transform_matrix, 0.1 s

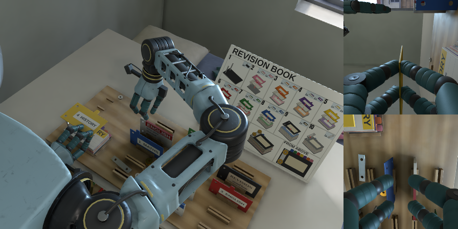R 482 -66 156, -12 7 -99, 99 -10 -13, 16, tips 19 -16 131, 19 17 130, -19 17 131, -19 -17 131. L 347 61 108, 99 -9 5, 5 1 -100, 0, tips 18 5 130, 19 -7 131, -19 -6 131, -19 6 130. Base. Camera -67 -373 897, 60 24 -77, 47 -88 9
right matrix: 0.107 0.987 -0.122 0.482 0.993 -0.099 0.068 -0.066 0.055 -0.128 -0.990 0.156; gripper: 0.016; thumb: 0.019 -0.016 0.131; index: 0.019 0.017 0.130; middle: -0.019 0.017 0.131; ring: -0.019 -0.017 0.131
left matrix: -0.091 0.054 0.994 0.347 -0.996 0.006 -0.091 0.061 -0.011 -0.999 0.053 0.108; gripper: 0.000; thumb: 0.018 0.005 0.130; index: 0.019 -0.007 0.131; middle: -0.019 -0.006 0.131; ring: -0.019 0.006 0.130
base: 0.000 0.000 0.000

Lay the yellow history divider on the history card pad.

right matrix: 0.086 0.996 -0.006 0.496 0.996 -0.086 0.009 -0.083 0.009 -0.006 -1.000 0.127; gripper: 0.017; index: 0.019 0.017 0.131
left matrix: -0.072 0.005 0.997 0.349 -0.997 0.006 -0.072 0.062 -0.006 -1.000 0.005 0.092; thumb: 0.018 -0.016 0.117; index: 0.019 0.027 0.106; middle: -0.019 0.029 0.105; ring: -0.019 -0.026 0.107
